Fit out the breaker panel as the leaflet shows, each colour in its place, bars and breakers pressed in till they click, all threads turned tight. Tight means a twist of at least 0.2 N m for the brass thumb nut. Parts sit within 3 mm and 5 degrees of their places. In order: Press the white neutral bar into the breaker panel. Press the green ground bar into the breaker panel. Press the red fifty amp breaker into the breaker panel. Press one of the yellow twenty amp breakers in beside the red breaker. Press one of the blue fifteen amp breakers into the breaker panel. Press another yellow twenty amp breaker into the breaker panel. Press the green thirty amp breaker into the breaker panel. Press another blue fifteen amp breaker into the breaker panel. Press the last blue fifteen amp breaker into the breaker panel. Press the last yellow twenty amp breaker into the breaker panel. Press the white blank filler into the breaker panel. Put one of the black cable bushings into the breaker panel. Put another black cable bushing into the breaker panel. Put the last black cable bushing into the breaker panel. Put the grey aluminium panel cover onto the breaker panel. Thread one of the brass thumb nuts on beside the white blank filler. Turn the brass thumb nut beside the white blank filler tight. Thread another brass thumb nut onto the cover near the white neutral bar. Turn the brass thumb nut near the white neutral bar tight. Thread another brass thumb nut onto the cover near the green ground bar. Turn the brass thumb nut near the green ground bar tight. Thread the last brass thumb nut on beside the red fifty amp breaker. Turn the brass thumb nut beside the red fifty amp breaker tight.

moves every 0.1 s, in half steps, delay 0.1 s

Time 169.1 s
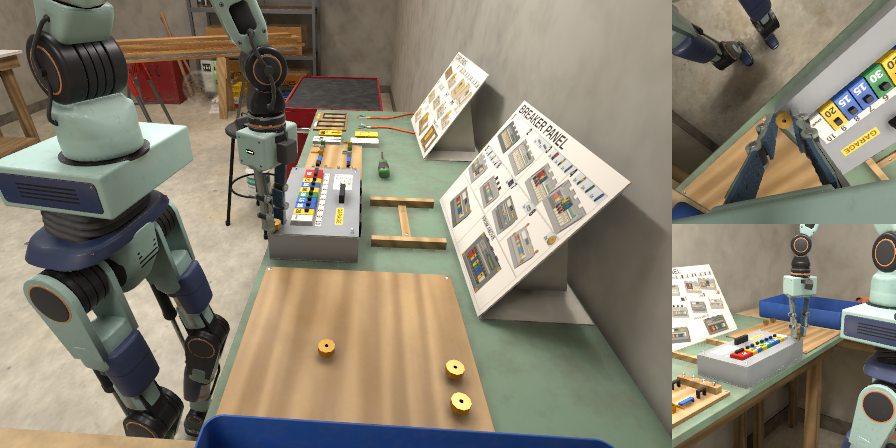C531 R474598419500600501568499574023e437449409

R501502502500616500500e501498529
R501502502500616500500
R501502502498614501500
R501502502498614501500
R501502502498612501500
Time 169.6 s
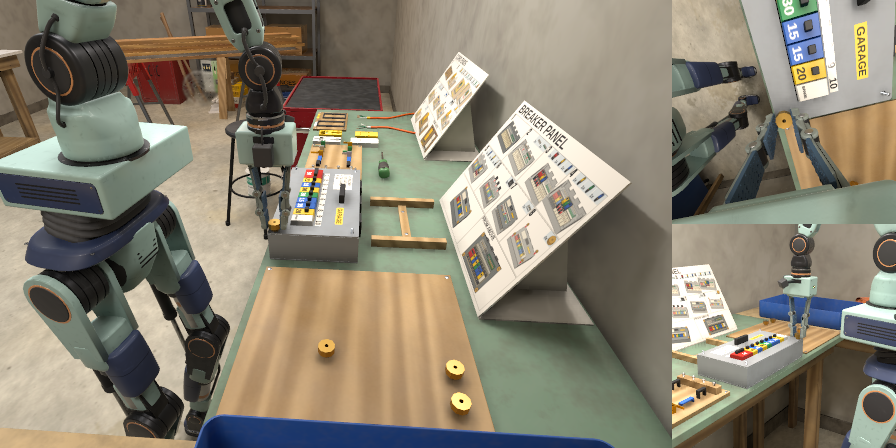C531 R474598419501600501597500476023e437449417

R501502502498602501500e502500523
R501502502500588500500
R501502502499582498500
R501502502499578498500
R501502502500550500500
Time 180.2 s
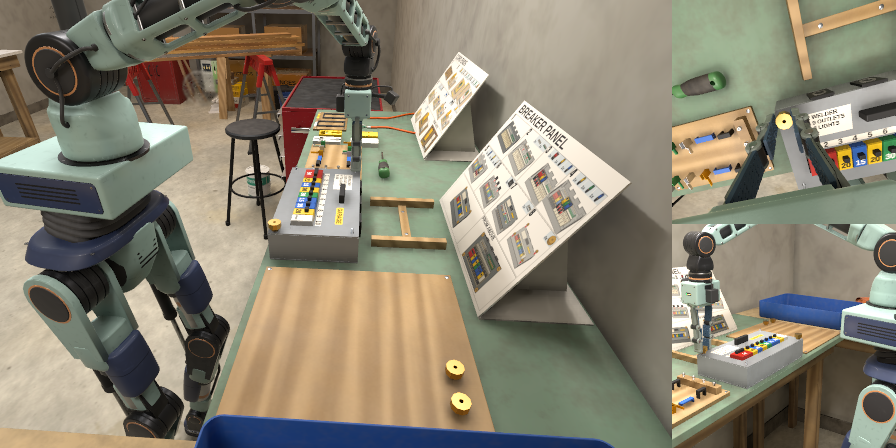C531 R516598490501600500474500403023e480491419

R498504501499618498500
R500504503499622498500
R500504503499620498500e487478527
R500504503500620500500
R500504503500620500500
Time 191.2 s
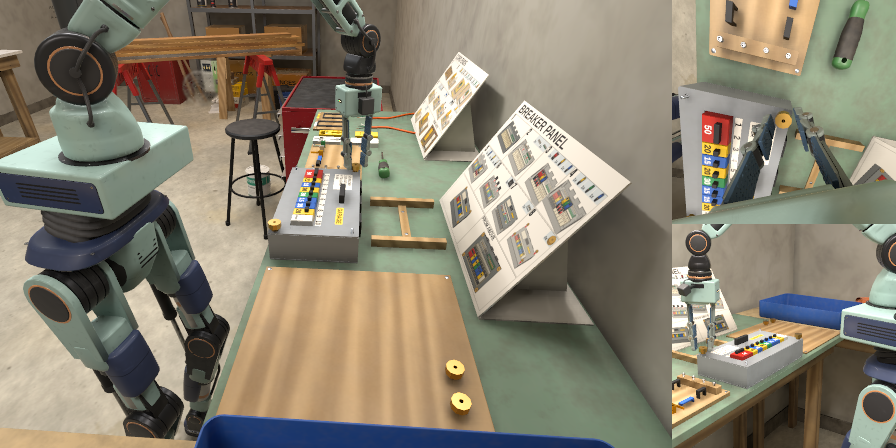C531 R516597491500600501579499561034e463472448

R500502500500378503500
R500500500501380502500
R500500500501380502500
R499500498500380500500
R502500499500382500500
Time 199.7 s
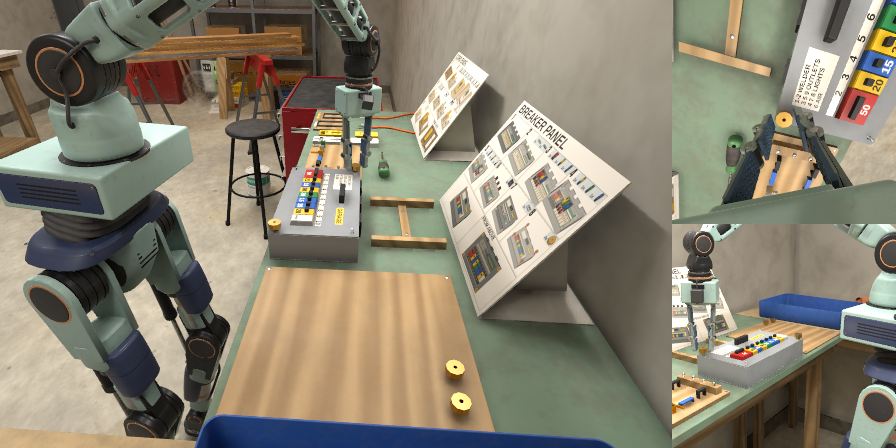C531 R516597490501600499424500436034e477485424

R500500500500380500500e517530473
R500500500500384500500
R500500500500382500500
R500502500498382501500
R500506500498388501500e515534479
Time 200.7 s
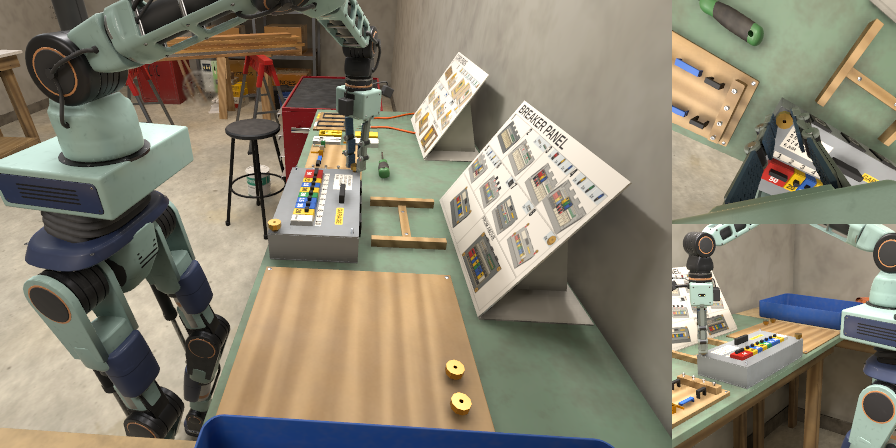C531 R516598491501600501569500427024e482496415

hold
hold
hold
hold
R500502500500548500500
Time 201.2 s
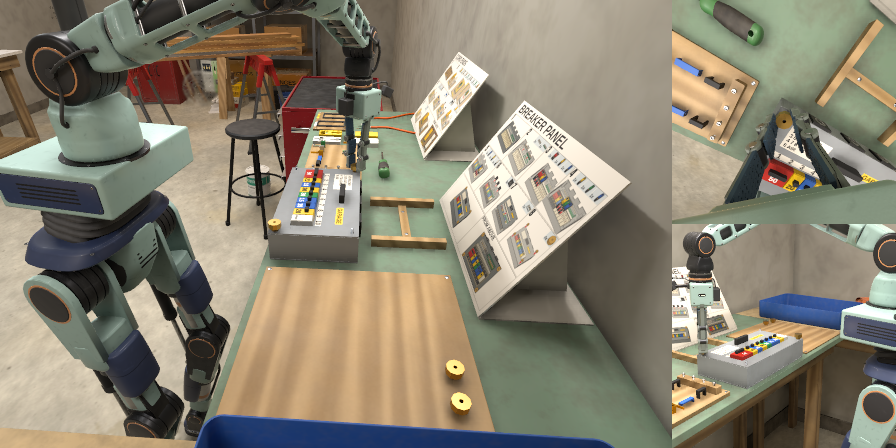C531 R516598491501600501569500428023e482496415

R500502500500596500500
R500504500499614498500e490474520
R498504501499612498500
R498504501499614498500
R498504501499616498500
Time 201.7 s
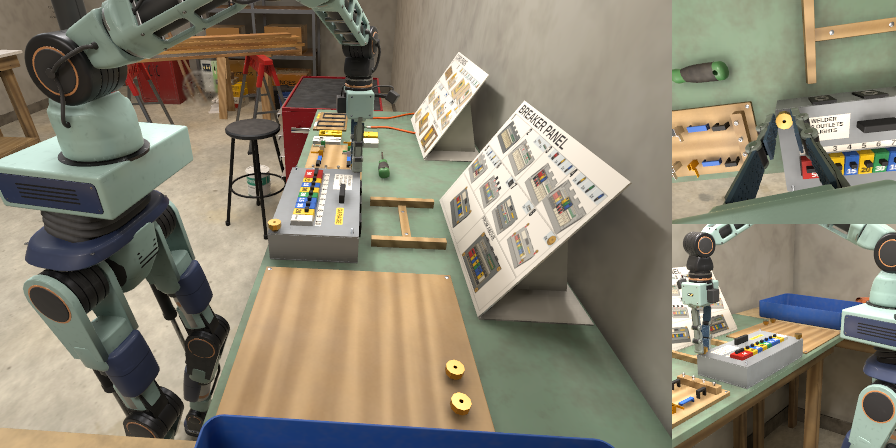C531 R516598490501600500489500401023e479489421

R498502501499616498500e486476525
R498502501499612498500
R498502501500614500500
R498502501500614500500
R500502503499614498500
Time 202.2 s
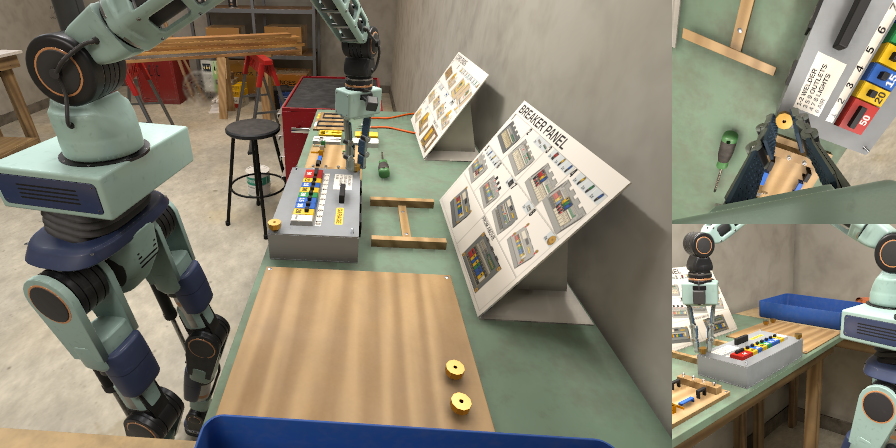C531 R516598490500600499408500462023e475483427

R500502503499616498500
R500502503499614498500e486484525
R500502503499616498500
R500502503499616498500
R500502503499614498500
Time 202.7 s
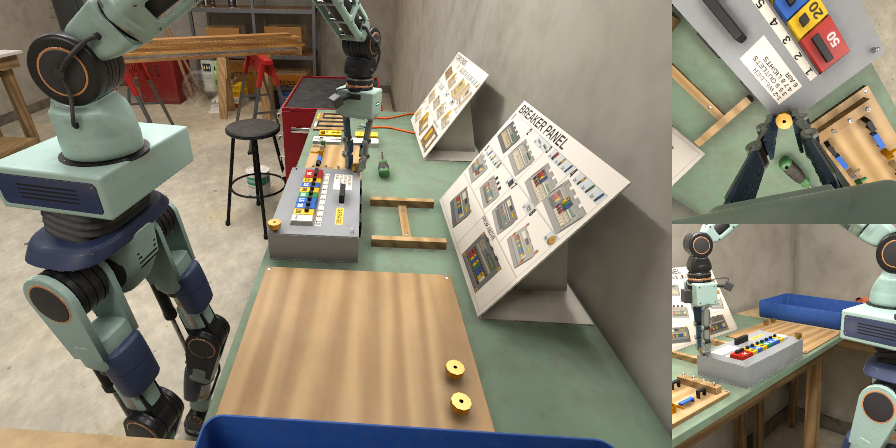C531 R516598490499600499422499563023e471478435

R500502503499614498500
R500502503499616498500
R500502503499616498500
R500502503499614498500
R501502502499614498500
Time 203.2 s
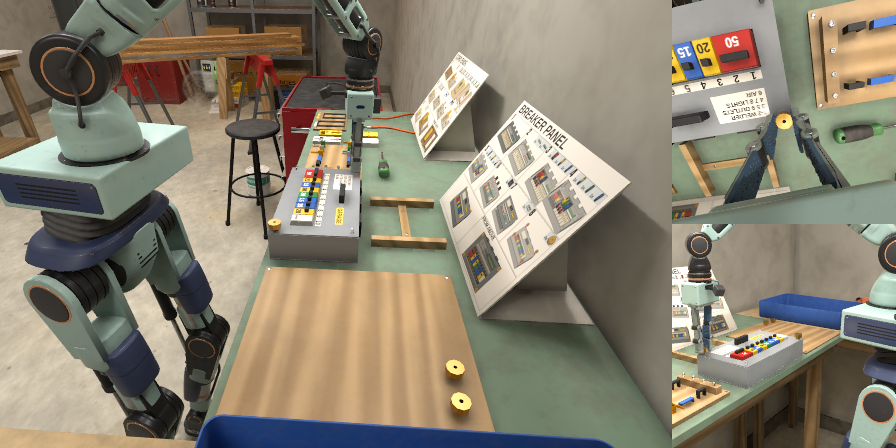C531 R515598491498600501518499598023e466474444

R501502502497614500500e482492533
R501502502497614500500
R501502502497616500500
R501502502497616500500
R501502502497612500500
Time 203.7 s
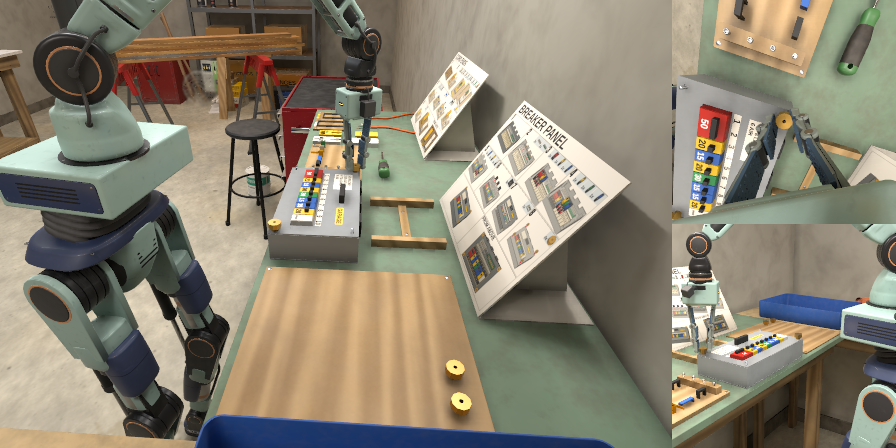C531 R516598491500600502595500532023e460471452

R501502502497614500500
R500502500499614498500e481500531
R500502500499600498500
R500502500499586498500
R498502501499582498500e474506546
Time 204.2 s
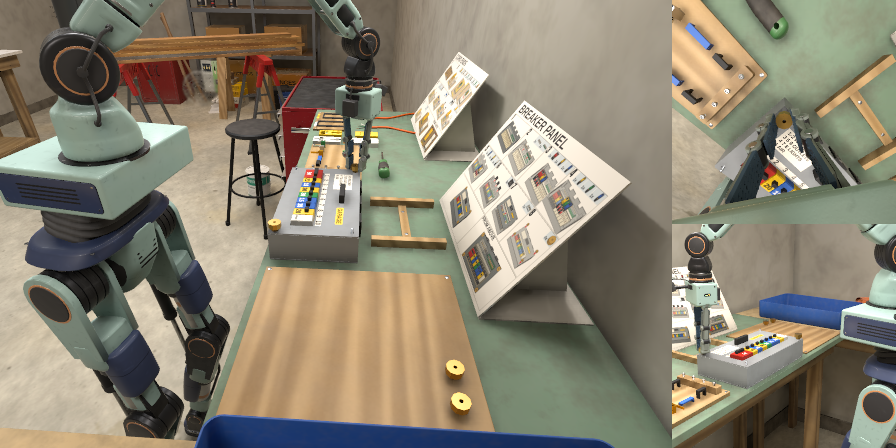C531 R516598491501600501579500438023e456471461

R498502501500578500500e465512560
R498502501498550501500
hold
hold
R498500501500504500510
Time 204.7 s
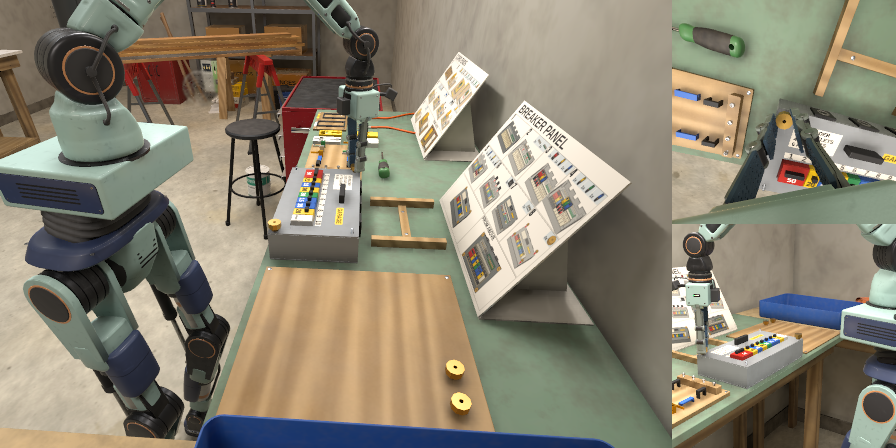C531 R516598491501600500546500411024e451473468

hold
hold
hold
R502498499500496500500
R500488500500472500500e490496507
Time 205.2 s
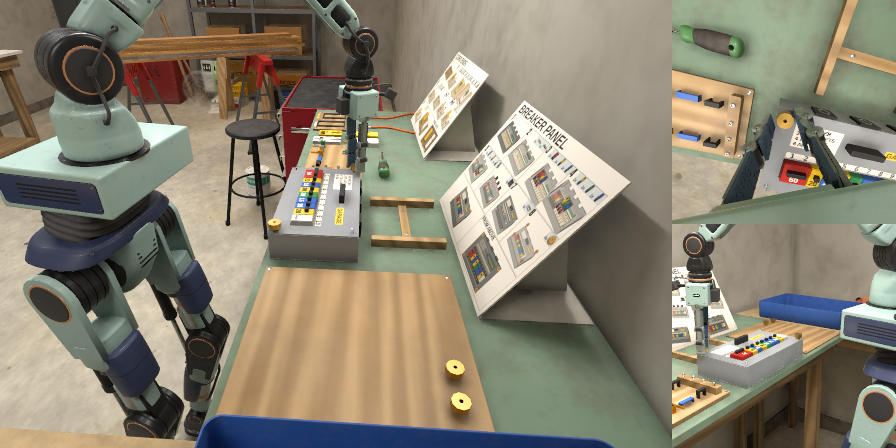C531 R516598491501600500545500411034e451473468

R500472500500452500500
R501454494500460500500
R505444479500476500505
R511446447500470500500
R516458417498454501500
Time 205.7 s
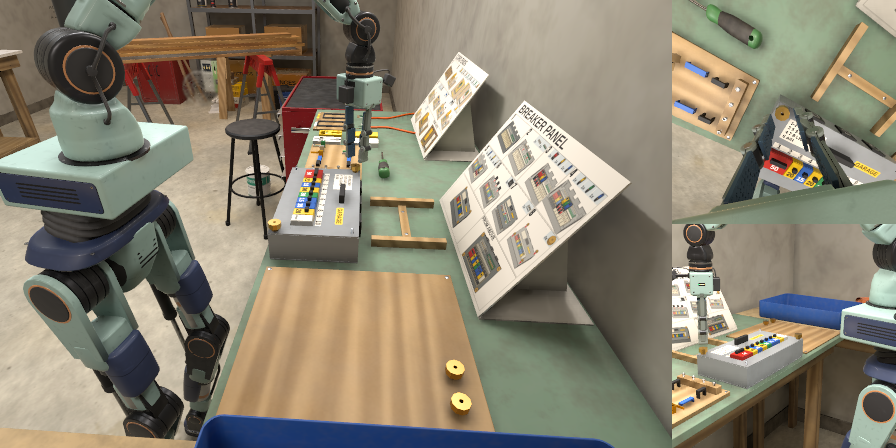C531 R516588488501600501570500429036e448466463

R522480395498442501500
R523500386500436500500
R524512381500434500500
R522514382500434500500
R522514382498434501500
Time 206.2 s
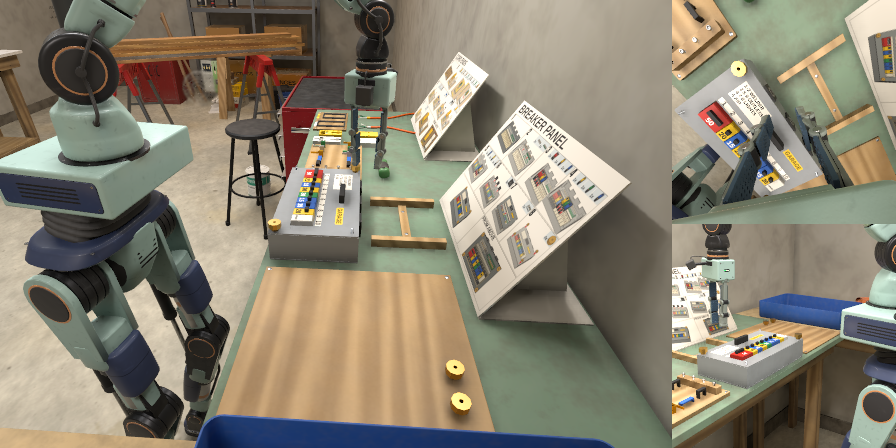C531 R522585458501600501597499477039e454462445

R524514381498432501500
R525516382500432500500
R524516381500432500500
R524516381500434500500
R524516381500434500500
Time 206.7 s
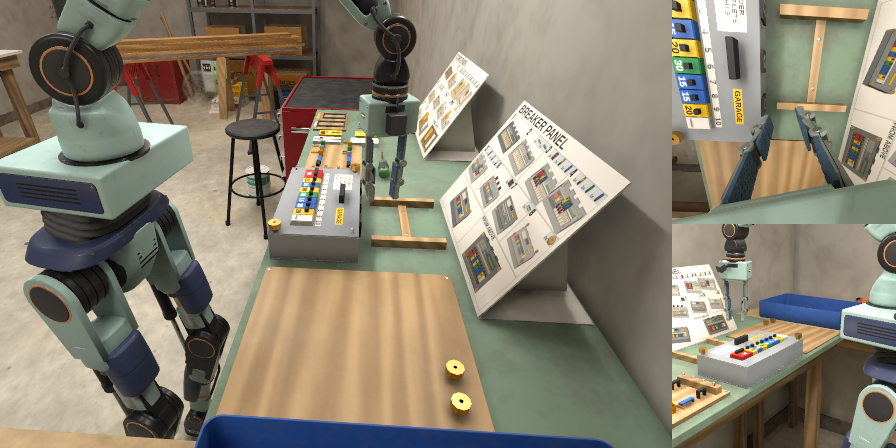C531 R529589426501600501592499539039e461465425

R522514382499434498500
R523514379499432498500
R522514382500432500500
R524516383500434500500
R524516381499434498500
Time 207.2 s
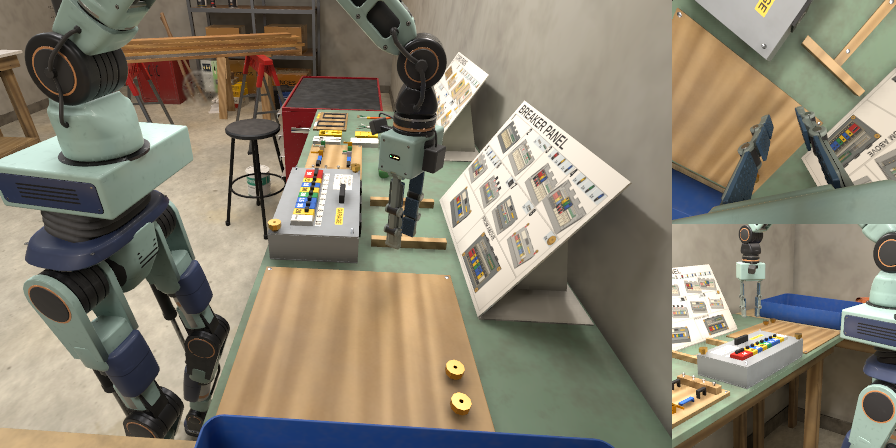C531 R535593394500600501553499585039e466472404

R524516381499432498500
R524516383499432498500
R524516381499432498500
R524516381499434498500
R524516383499436498500
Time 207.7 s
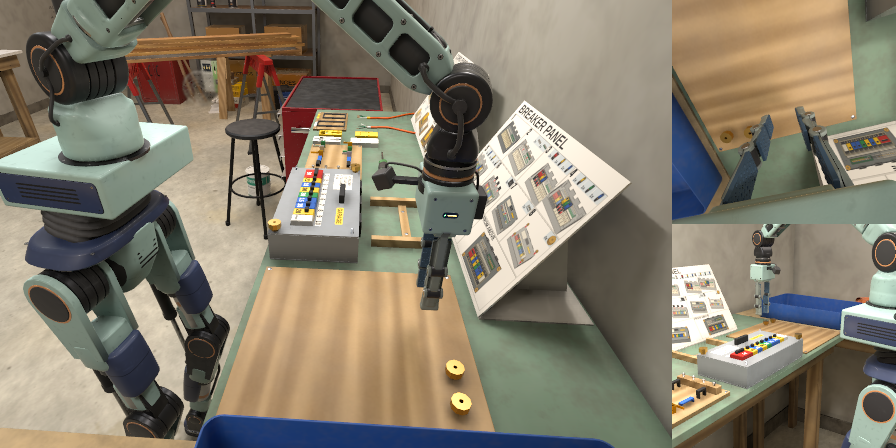C531 R541598362501600501493499600039e468487383

R523520386497434500500
R522522392497438500500
R518526420499454498500
R513530446499470498500
R508522477499486498500
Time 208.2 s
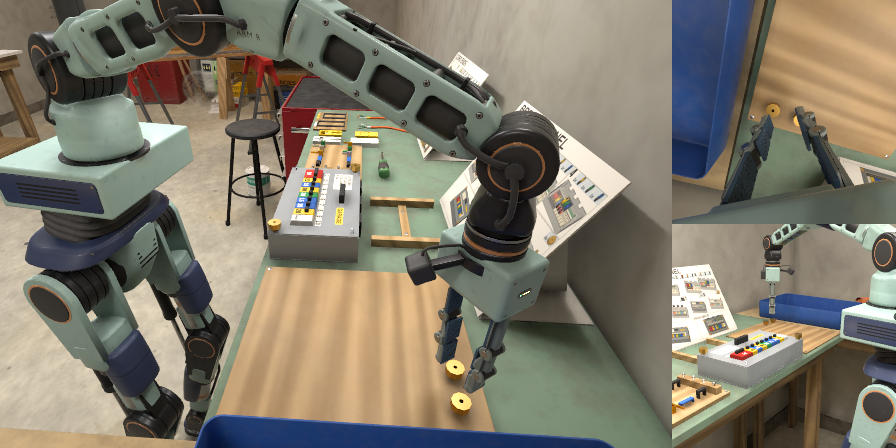C531 R546604335501600501444499583039e471510371

R504514495
hold
hold
hold
R500500500
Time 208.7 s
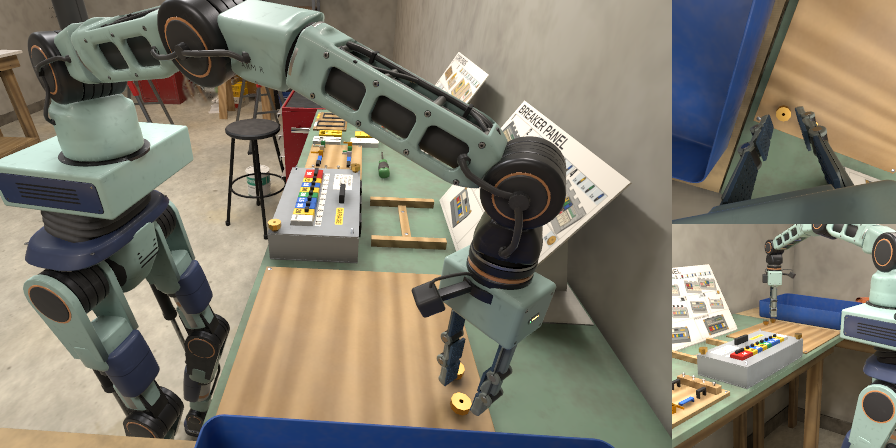C531 R547606333501600501441500581039e471512371

R500502500
R500514500
R500528500
R500532500
R502526499
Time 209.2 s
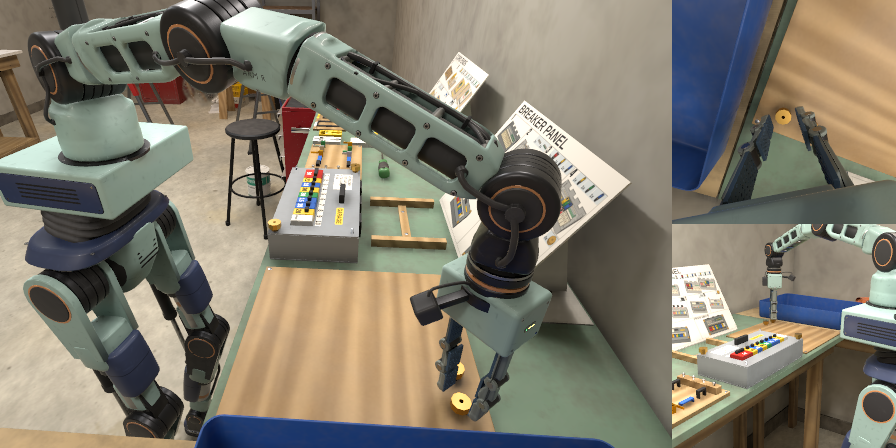C531 R547611333501600501441500581039e471514371

R500516500
hold
hold
R500498500500498500475
hold
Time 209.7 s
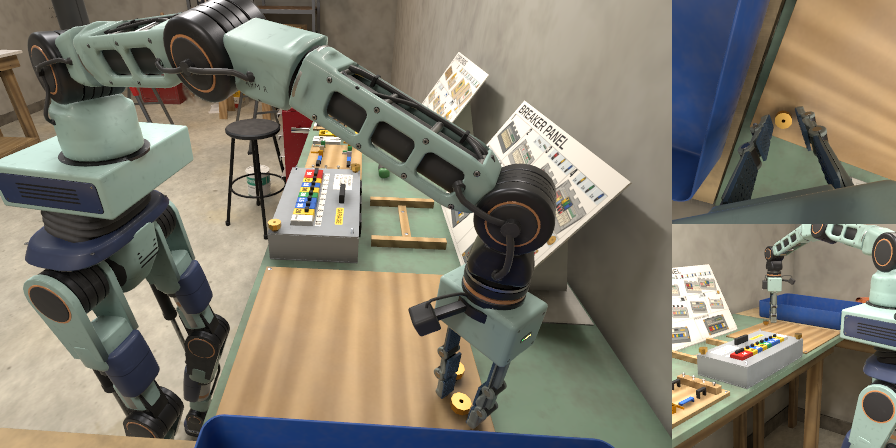C531 R547613333501600500441500581037e472516371

R500500500500500500500
hold
hold
hold
hold
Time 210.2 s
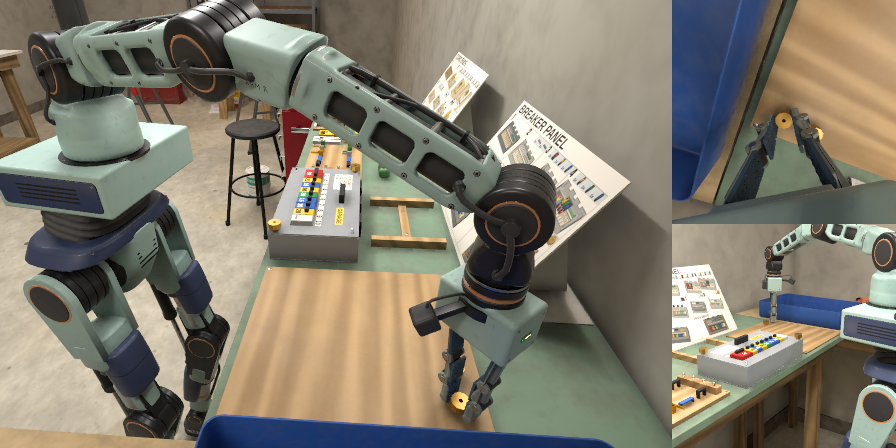C531 R547613333501600500441500581024e472516371

hold
R495482511500488500500
R489464525500470500500
R479458550500444500500
R470468574500420500500
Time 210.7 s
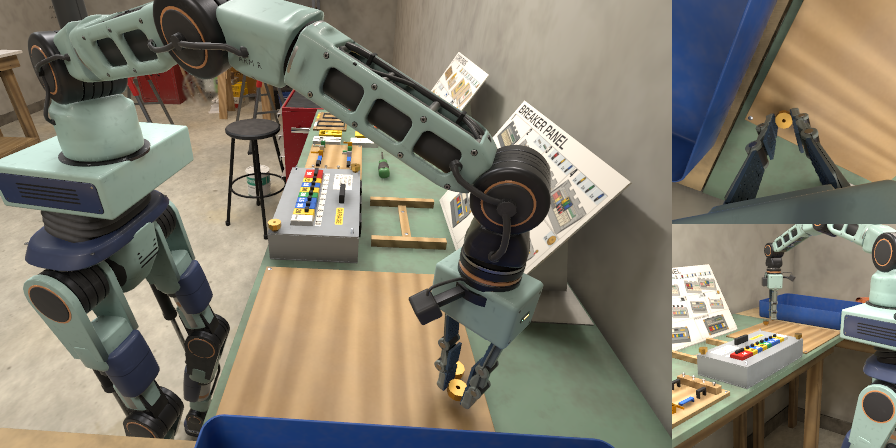C531 R544607339501600500424501565023e469505371

R464474586500406500500
R460476591501400502500e464428504
R461478593500398503500e467442502
R463480589500400503500e470452502
R465480590501400502500e472454506
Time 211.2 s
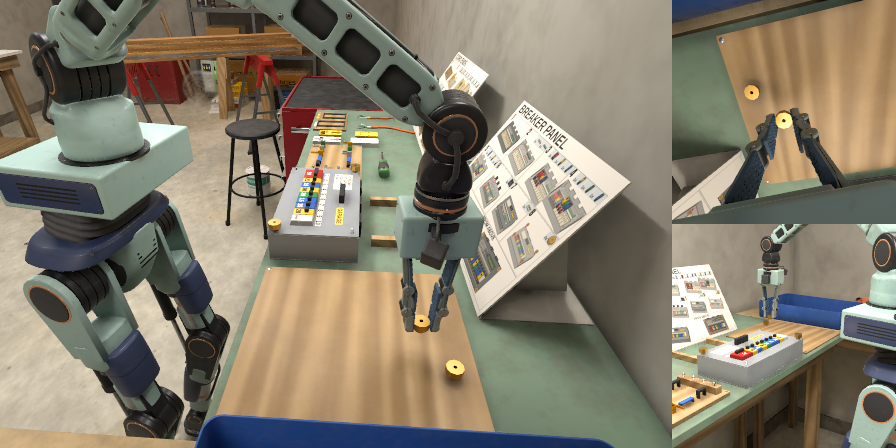C531 R535601363501600499402501479023e460485373

R462480590501400502500e472458506
R462478590501400502500
R462480590501400502500
R463480592501400502500
R463480589501402502500
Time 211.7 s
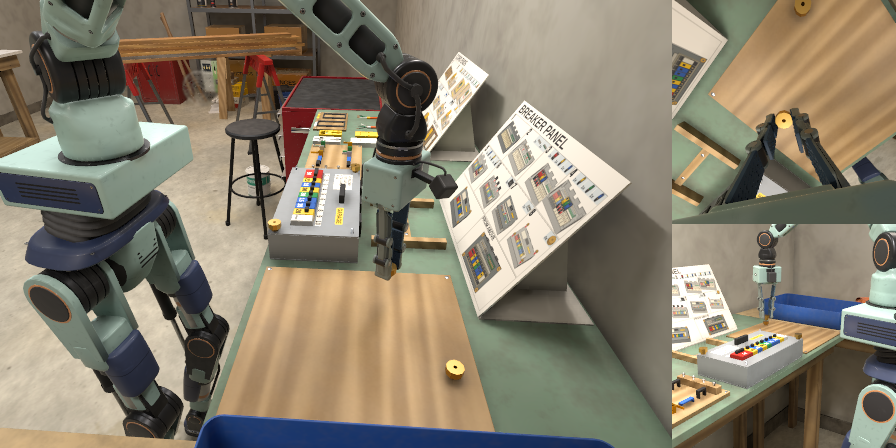C531 R525595387501600500459500409023e453475376

R463480589501400502500
R464482586501402502500
R466484579501410502500e492506486
R467490574501418502500e495534456
R475498561501432502500e504574428
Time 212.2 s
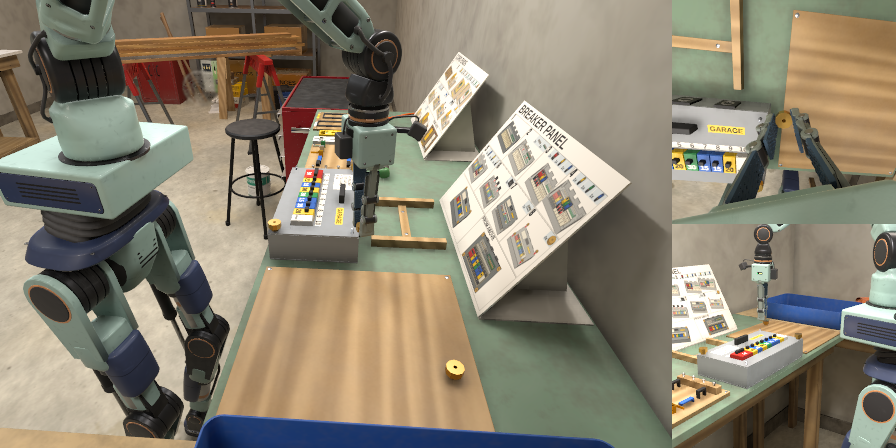C531 R515591410501600500544500410023e450474373

R483510547501448502500e513606416
R491514529500470500500e515604432
R497514512502488499500e509568461
Re504530485
R500504500
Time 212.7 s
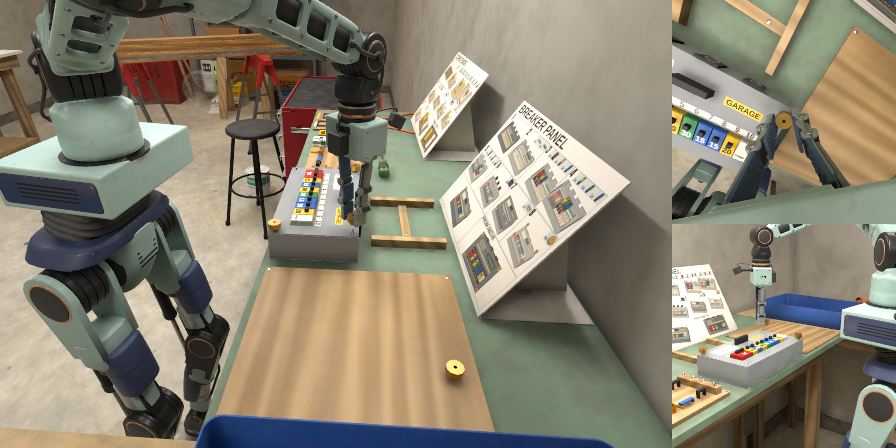C531 R512593417501600501566500425023e452494359

hold
hold
hold
R498504501
R498508501
R500512500
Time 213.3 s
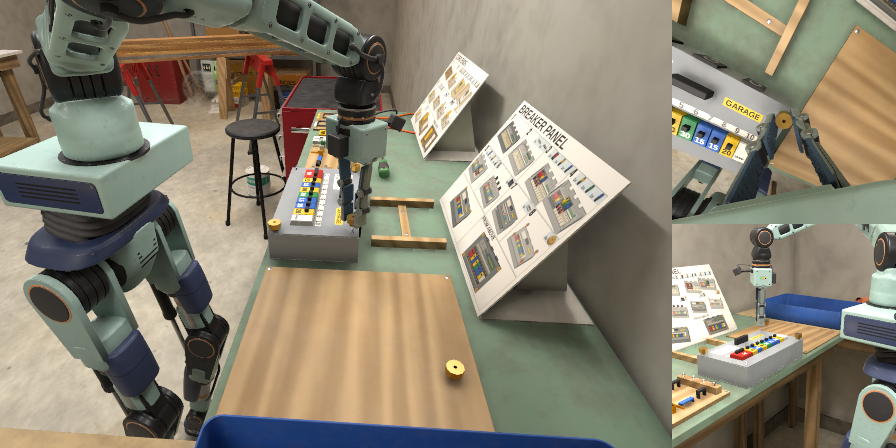C531 R512594417501600501566500425023e452495359

R499512498
R500516500
R500518500
hold
hold
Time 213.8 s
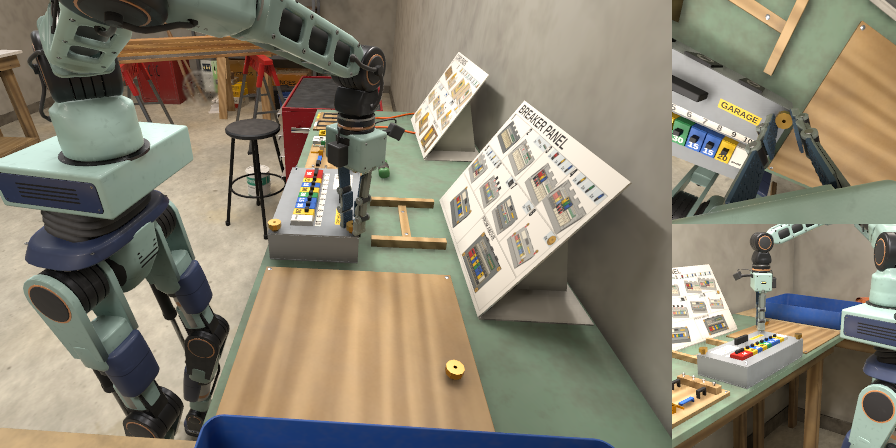C531 R512598417501600501566500425023e453496359

R501504502500548500500
R500504503500596500500e503476518
R500504503499616498500e503472520
R500504503500618500500
R500504503500618500500e506472525
